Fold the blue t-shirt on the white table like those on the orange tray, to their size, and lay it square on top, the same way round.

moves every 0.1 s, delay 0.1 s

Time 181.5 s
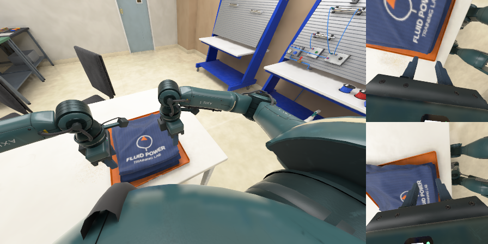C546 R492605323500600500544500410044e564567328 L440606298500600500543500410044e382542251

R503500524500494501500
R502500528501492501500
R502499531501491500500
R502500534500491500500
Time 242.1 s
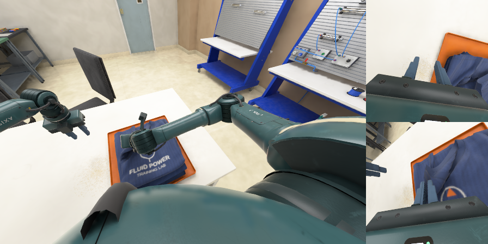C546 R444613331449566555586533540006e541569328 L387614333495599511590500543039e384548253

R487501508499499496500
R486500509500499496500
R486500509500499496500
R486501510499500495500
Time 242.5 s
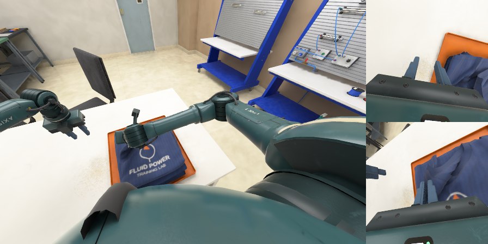C546 R439614334452569553587528541006e536567328 L387614333495599511590500543039e384548253

R485501510499499495500
R485502509499499494500
R485503509499499494500e479492496
R485506509499499493500e478492495
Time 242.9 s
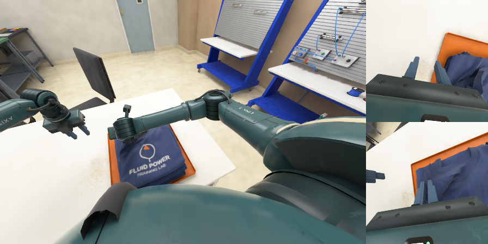C546 R432614339457574552588522542006e528564327 L387614333495599511590500543039e384548253

R485509509499499493500
R486510509499499492500
R487511509499500492500
R488511507499500492500
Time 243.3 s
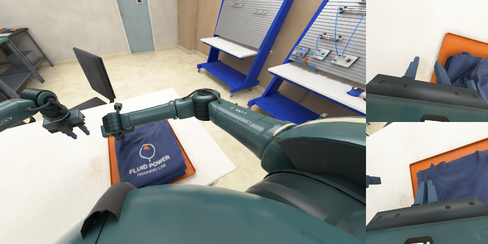C546 R426618343465579550590513543006e518562324 L387614333495599511590500543039e384548253

R490511505499499492500
R491510505499500493500
R492510504499500493500
R493510504500500493500
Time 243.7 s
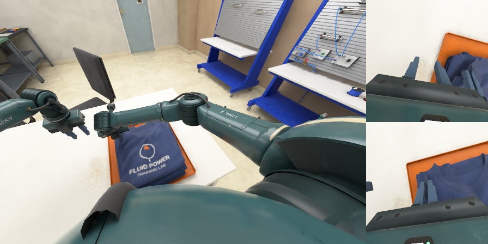C546 R421622346475584548590503543006e509562318 L387614333495599511590500543039e384548253

R494509503500500493500
R494509503500500494500
R495508502500500495500
R496507502500500495500
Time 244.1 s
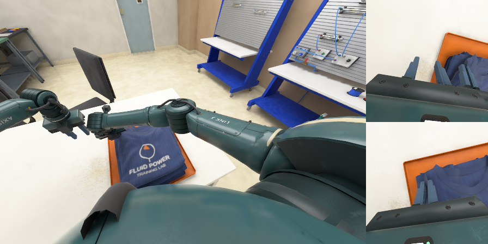C546 R418627347483586548590494543006e500562311 L387614333495599511590500543039e384548253

R497506501500500495490
R497505500500500496500
R498504500
R499503500500500499500
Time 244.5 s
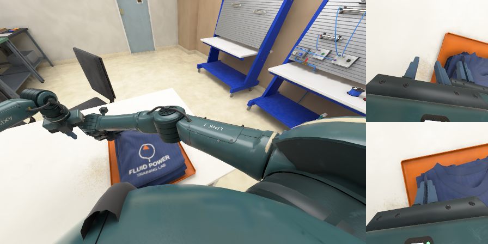C546 R417630348490587547590487543006e493563303 L387614333495599511590500543039e384548253

R500501501
hold
hold
hold
hold
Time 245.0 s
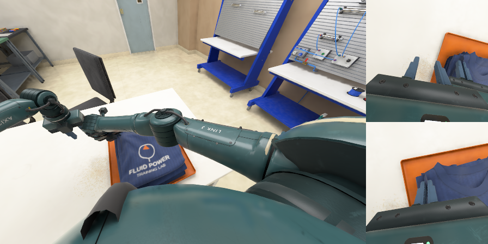C546 R417630348490588547589487543006e492563302 L387614333495599511590500543039e384548253

R499502500 L498500497
R499504499501500500510e497506493 L496499494501500501500
R499503498501500500506e498506495 L495498492
R500502498500500500507 L495498490501500500500
R499500499 L494497489502500500500
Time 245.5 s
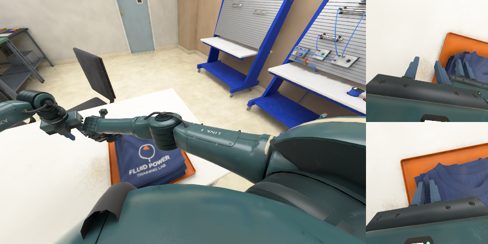C546 R416632347491587548589486543012e491565300 L386614331494599512590500543039e382548251

L493497488502500501500
L496498492
L499500497
hold
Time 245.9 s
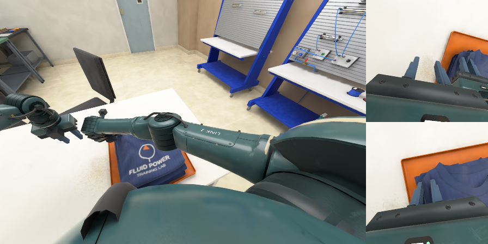C546 R416631347490587548589486543019e491565300 L384613326493599514590500543039e379548245

hold
hold
hold
R499499499499500501506 L499499497
R498497498498501503512 L499499493501500500500
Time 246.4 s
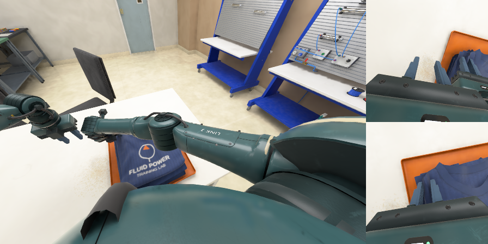C546 R416631347490587548589487543019e491565300 L384613326494599514590500543039e379547245

R498495498498501504500 L498498490
R498494499498500504500 L498498488501500501500
R499495500499500503500 L497498487502500501500
R500496500499500502503 L496499485502500501500
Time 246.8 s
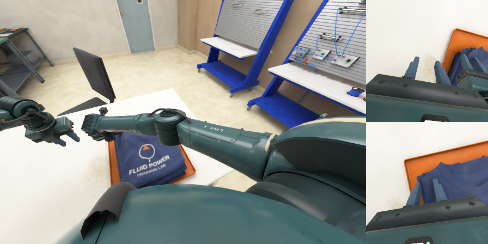C546 R415629346486588545590493542031e494565303 L383612322493599515590500543039e377547240

R500497500 L496498484502500501500
R500496500499500502500 L497498483502500501500
R500495500 L497498481502500501500
R500495500499500502504 L497498480502500501500e493493478
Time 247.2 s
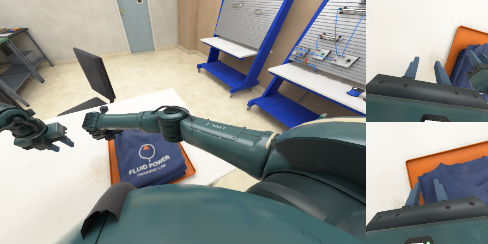C546 R415628346484588544591496542034e496564306 L381611314491598519590500543039e373546232

R500495500499500502500 L496497481502500501500e494493478
R500494500499500502500 L496497481502500501500e495498477
R500492499499500502500 L496498480502500501500
R501492499499500502500 L496498481502500501500
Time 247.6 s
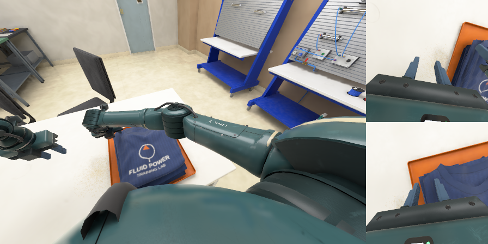C546 R415625346481588543591499542038e498564308 L380610306490597522590500543039e371545223

R501491500499500502500 L496497482502500501500
R500491499499500502500 L496498482502500501500
R502490500499500502500 L496498483
R505489501498500501500 L497498484501500501500
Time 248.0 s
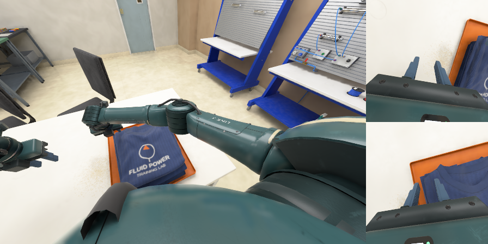C546 R416621346478588542591502542038e500563311 L378609298488596525590500543039e369544213

R510488502498500501500 L498498486502500501500
R513488502498500501500 L498499488
R515487503498500501500 L498499490501500500500
R517487504498499501500 L498499492
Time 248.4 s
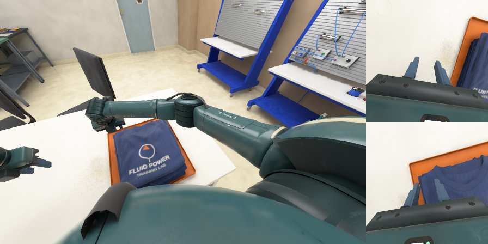C546 R420616347477589540591505542038e506562317 L377608292487595527590500543039e369544205

R520487505497500501500 L499500495
R523488506497500501500 L500500498
R528487508497500501500
R534487511497500501500
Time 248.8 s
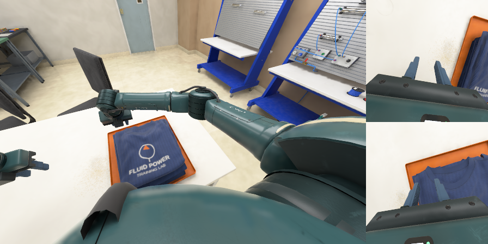C546 R429610349475590536590508542038e516560323 L377608290487595528590500543039e369543203

R540486513496500501500
R544488514496499501500
R545490515496499501500
R546494515496500500500
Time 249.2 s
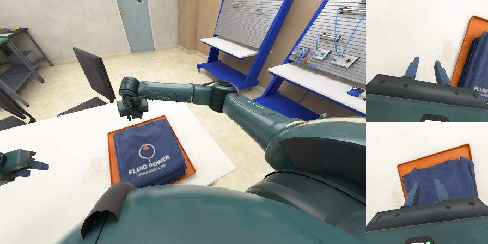C546 R447604354473591532590512543038e534559330 L377608290487595528590500543039e369543203

R544497515496500500500
R542499515497500501500
R541500514497500501500
R541500514497500501500
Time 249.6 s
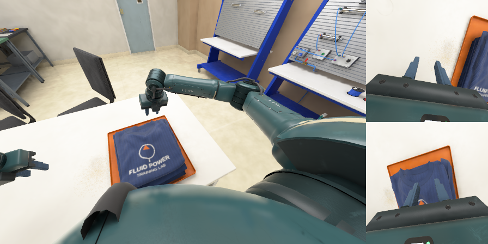C546 R466603360472592527589515542038e553559332 L377608290487595528590500543039e369543203

R541500515497499501500
R539501514
R537500514498500501500
R535500513497500501500
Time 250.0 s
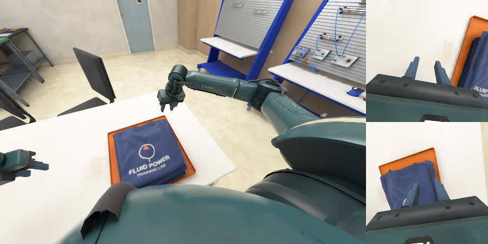C546 R483603366470593524589518542038e568559330 L377608290487595528590500543039e369543203

R532500512
R529500511498500500500
R525500509
R521500508499500500500
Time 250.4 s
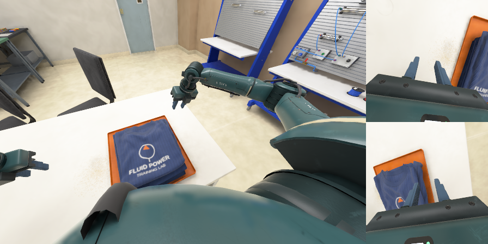C546 R497603371469593520589520542038e579558326 L377608290487595528590500543039e369543203

R512500504
hold
hold
hold
